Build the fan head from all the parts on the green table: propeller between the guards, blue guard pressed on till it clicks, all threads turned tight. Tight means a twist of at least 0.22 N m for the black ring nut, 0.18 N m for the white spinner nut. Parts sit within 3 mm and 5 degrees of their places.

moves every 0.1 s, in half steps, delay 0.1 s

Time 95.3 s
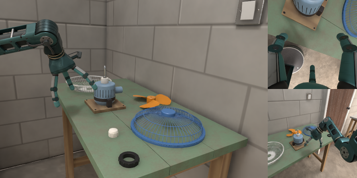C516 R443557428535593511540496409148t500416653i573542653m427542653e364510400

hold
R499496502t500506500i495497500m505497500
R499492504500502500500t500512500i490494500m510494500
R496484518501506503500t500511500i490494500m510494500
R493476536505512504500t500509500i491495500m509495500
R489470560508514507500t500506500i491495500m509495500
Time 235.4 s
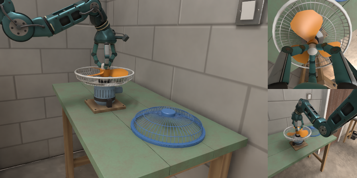C516 R467534462500600500432500427025t500480651i518510651m482510651e402499418

R500498500500482500500t500499500i501500500m499500500
R500498500500472500500t500498500i501501500m499501500
R501500498500440500500t500498500i501501499m499501499
R501502498500408500500t500494500i505503499m495503499
R501502498500392500500t500494501i506503500m494503500
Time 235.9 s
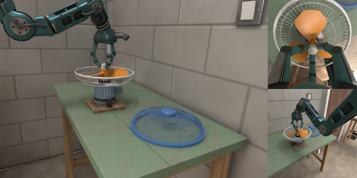C516 R468534462500600500460500408031t500476651i520512652m479512652e406497417

R500500500500390500500
R500498500500390500500
R500498500500396500500t500499500
R499498502501434503500t500499500
R499500502501474503500
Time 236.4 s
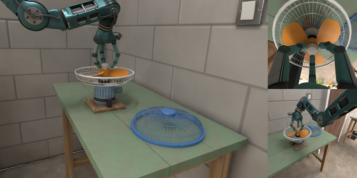C516 R467534461501600500552500414043t500471652i526515652m474515652e417487420

R500500500500496500500
R501500498
Rt500502500i498499500m502499500
Rt500504500i496498500m504498500
Rt500504500
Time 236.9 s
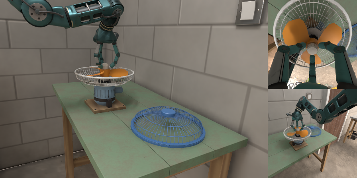C516 R467534462500600501556500417043t500470652i526515652m474515652e418487420

Rt500504500i496498500m504498500
Rt500504500i496498500m504498500
Rt500504500i496498500m504498500
Rt500504500i496498500m504498500
Rt500499500i496498500m504498500
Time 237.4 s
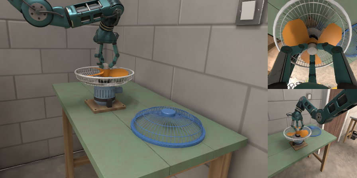C516 R467534462500600501555500417029t500477652i520511652m480512652e418487420

Rt500507497i491495496m508495496
Rt500521490i475485484m525486484
Rt500533480i462478468m538478469
Rt500535478i460477464m540477465
R500498500500504500500
R500496500500524500500t500533478
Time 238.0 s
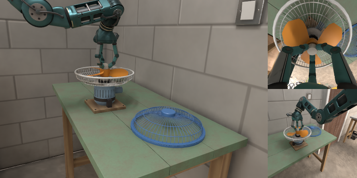C516 R467534462500600500555500417024t500480651i517510651m482510651e418487420

R500496500500546500500
R500496500500552500500
R500496500501550498500
R500496500501548498500
R502496501500548500500
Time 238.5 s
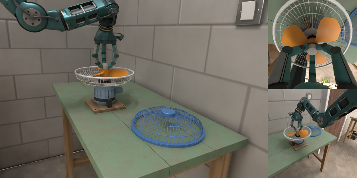C516 R467534462500600500519500402024t500480651i517510651m482510651e412493418

R502496501500548500500
R502496501501548498500
R502496501501546498500
R502496501500546500500
R502496501500548500500
